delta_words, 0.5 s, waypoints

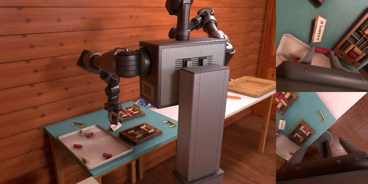R 220 414 1464, 0 100 0, 99 0 17, 110. L -169 677 1447, 0 100 0, 88 0 -47, 47. Base. Camera 766, 0 32 95, 100 1 0

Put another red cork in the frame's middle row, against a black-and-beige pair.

R right 0 L right 124 down 8 near 13 cw 22 close 10 B500500500
